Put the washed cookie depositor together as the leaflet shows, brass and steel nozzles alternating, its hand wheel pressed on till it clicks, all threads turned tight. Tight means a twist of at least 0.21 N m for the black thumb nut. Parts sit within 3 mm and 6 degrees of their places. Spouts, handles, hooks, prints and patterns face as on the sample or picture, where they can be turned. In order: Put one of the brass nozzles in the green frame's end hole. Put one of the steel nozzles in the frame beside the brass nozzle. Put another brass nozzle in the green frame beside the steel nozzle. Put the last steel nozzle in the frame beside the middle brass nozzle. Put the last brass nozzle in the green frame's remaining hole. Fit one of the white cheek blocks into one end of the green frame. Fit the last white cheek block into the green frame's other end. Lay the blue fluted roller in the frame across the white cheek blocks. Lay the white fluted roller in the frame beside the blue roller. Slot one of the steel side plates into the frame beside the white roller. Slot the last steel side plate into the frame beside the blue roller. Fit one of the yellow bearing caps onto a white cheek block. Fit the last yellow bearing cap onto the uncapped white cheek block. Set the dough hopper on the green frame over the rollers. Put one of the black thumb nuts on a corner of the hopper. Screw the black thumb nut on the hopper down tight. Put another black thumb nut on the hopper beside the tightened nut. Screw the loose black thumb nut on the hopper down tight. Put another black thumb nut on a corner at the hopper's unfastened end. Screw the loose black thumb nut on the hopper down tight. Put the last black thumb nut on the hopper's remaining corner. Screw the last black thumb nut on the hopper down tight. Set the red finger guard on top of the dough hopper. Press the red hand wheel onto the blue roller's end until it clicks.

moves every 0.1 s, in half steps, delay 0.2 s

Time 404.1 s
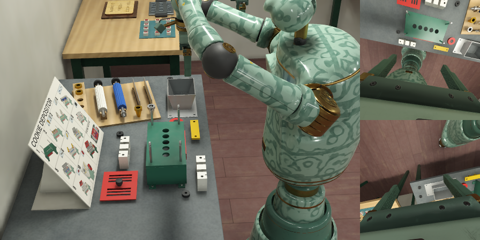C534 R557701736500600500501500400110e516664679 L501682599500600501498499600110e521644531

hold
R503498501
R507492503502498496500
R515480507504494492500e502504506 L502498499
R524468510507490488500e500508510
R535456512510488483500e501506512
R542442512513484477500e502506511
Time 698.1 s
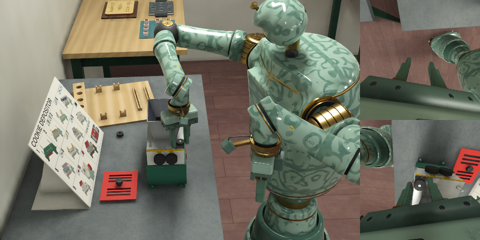C534 R493743576498600500412499452036e484675647 L543702471500600500525500597043e605667439

R502498499500392500500
R501500502500392500500
R501498502500392500500
R500498500500392500500
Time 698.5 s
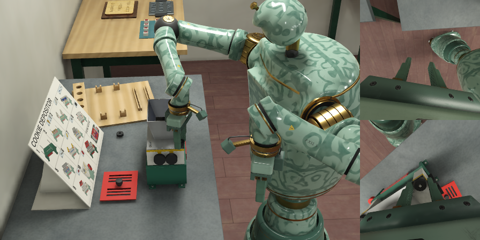C534 R493743576498600500475500403036e484671646 L543702471500600500525500597043e605667439

R500498500500400500500
R500500500500438500500
R502500499500478500500
hold
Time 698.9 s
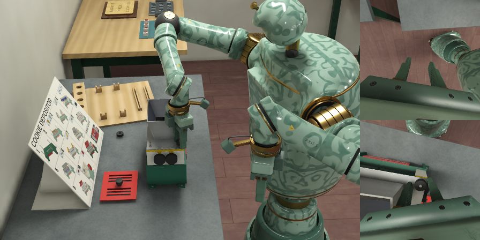C534 R493743576499600500551501414036e485667645 L543702471500600500525500597043e605667439

hold
R501498502500546500480
R501498502500590500500
R501500502500608500500
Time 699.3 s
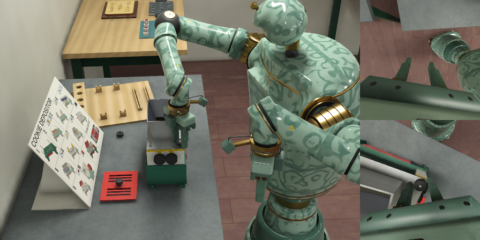C534 R493743576499600500560501420036e485667645 L543702471500600500525500597043e605667439

R499500503500610500500
R499500503502610499500
R499500503502608499500
R499500503500608500500
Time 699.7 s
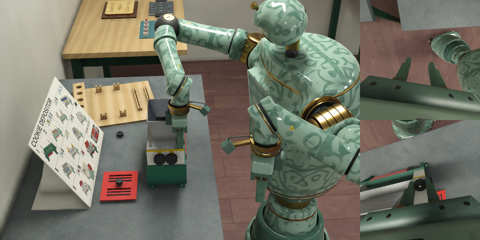C534 R493743576499600500500500400027e484670646 L543702471500600500525500597043e605667439

R499500503500610500500
R499500503500610500500
R499500503500608500500
R499500503499608498500
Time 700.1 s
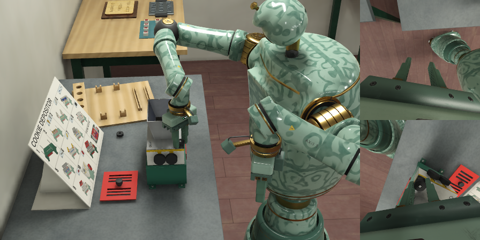C534 R493743575498600500421499439027e484674646 L543702471500600500525500597043e605667439

R499500503499610498500
R498500504500610500500
R498498504500608500500
R498498504500608500500
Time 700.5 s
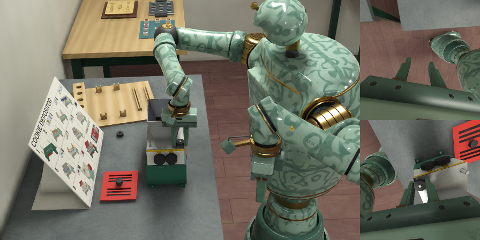C534 R493743575498600500401498516027e483679647 L543702471500600500525500597043e605667439

R498498504499610498500
R498498504500610500500
R498498504500608500500
R498498504500608500500
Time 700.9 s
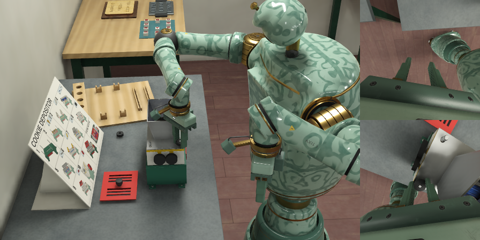C534 R493743575499600501444499583027e483685647 L543702471500600500525500597043e605667439

R498498504500610500500e502536503
R498498504498610501500
R498498504498610501500
R498498504498608501500
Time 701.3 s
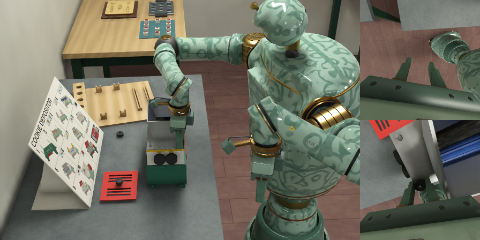C534 R493743575499600501522500598027e483691647 L543702471500600500525500597043e605667439

R498498504498608501500
R498498504498610501500
R498498504501610502500
R496498505501608502500
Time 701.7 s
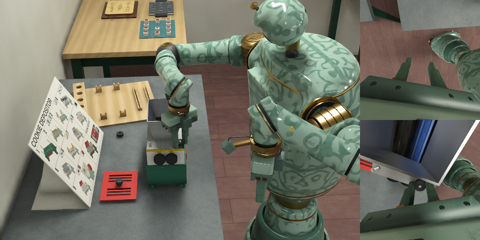C534 R493743575499600500586500551027e484698647 L543702471500600500525500597043e605667439

R496498505501602502500
R496498505501564502500
R496498505499524503500
hold
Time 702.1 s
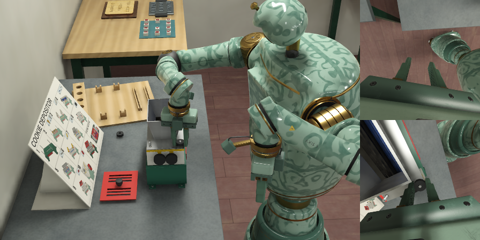C534 R493743575499600500598501483027e485705646 L543702471500600500525500597043e605667439

hold
R496498505501454502510
R496498505501408502500
R496498505501390502500
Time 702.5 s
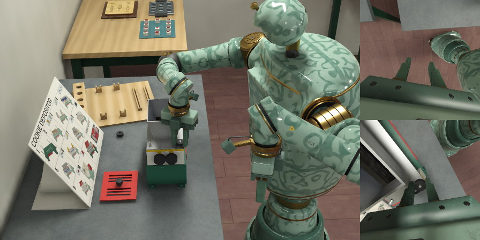C534 R493743575499600500593501464027e486706646 L543702471500600500525500597043e605667439

R501498502500390500500
R502498499500390500500
R502498499500392500500
R500498500500392500500
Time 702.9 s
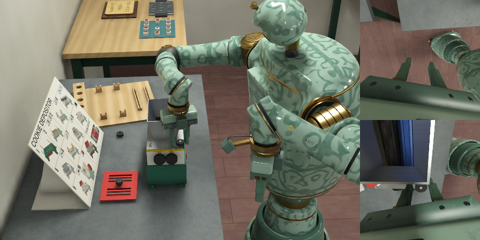C534 R493743576499600500596501527037e484699648 L543702471500600499525500597043e605667439

R501500502500392500500
R501500502500392500500
R502498499500390500500
R502498499500392500500
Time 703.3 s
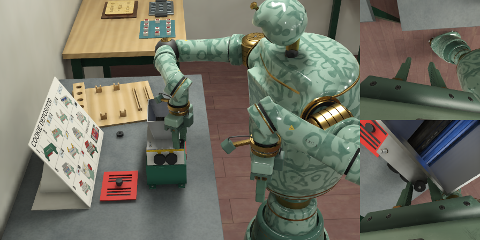C534 R493743576499600500546500589037e484692648 L543702471500600500525500597043e605667439

R500498500500392500500
R501498502500392500500
R501498502500392500500
R500500500500392500500
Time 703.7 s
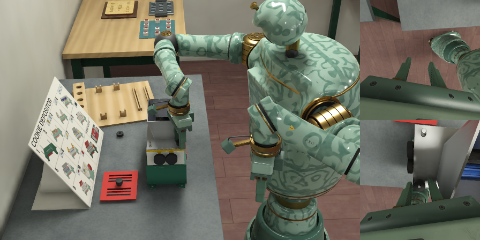C534 R493743576499600501457499590037e483686648 L543702471500600500525500597043e605667439

R502500499500392500500
R502498499500390500500
R501498502499392498500
R501498502499392498500
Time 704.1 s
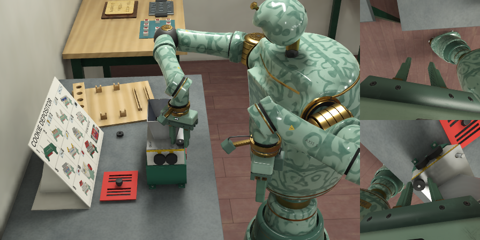C534 R493743576498600501405498531037e483680647 L543702471500600500525500597043e605667439

R500498500500392500500
R502500499500390500500
R502500499500390500500
R500498500500392500500
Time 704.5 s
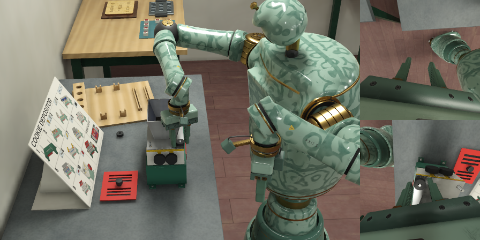C534 R493743576499600500412499452037e484675647 L543702471500600500525500597043e605667439

R500498500500392500500
R500500500500392500500
R501500502500392500500
R500498500500392500500
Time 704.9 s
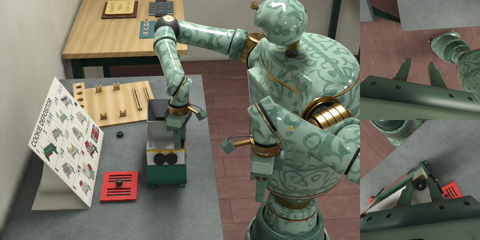C534 R493743576499600500476500403037e484670646 L543702471500600500525500597043e605667439

R503498501500398500500
R502498499500436500500
R500500500500478500500
hold
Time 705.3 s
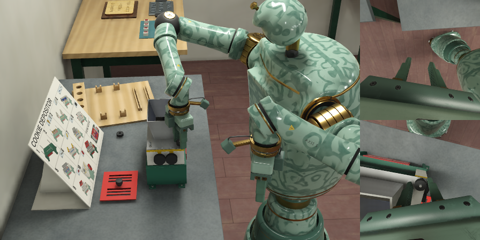C534 R493743576499600500552501415037e485667645 L543702471500600500525500597043e605667439

R501500502
R501498502500508500480
R501498502500546500500
R500500500500586500500
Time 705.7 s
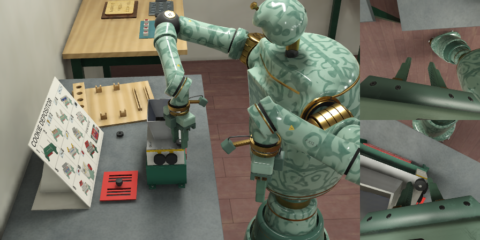C534 R493743576499600500561501420037e485666645 L543702471500600500525500597043e605667439

R499500503500606500500
R499500503500610500500
R499500503500610500500
R499500503500608500500
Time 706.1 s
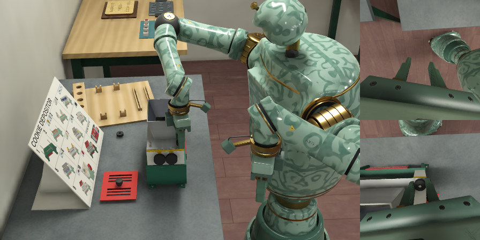C534 R493743576499600500512500401026e485669645 L543702471500600500525500597043e605667439

R499500503500610500500
R499500503500610500500
R499500503500610500500
R499500503500608500500
